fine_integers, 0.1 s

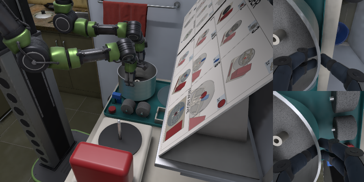R 409 163 940, 0 0 -100, 7 -100 0, 0, tips 0 -6 144, 12 7 146, -12 7 146. L 392 376 938, 13 1 -99, -8 100 0, 0, tips 0 8 144, 12 -8 146, -12 -8 146. Base. Camera 729 -591 1556, -28 72 -63, 93 36 0
40866,16317,93950,31387,1172,-70,0,0,-609,14409,1151,666,14597,-1152,677,14600,39176,37563,93813,-1132,30054,30,0,0,759,14417,1151,-764,14626,-1152,-774,14609,0,0,0

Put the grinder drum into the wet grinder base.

40140,14994,98972,31395,-609,-86,0,0,2023,12627,1151,-1479,13357,-1151,-1535,13338,40716,36258,98817,578,30017,-10,0,0,-1890,12662,1151,1538,13334,-1152,1517,13319,-5,-5,0
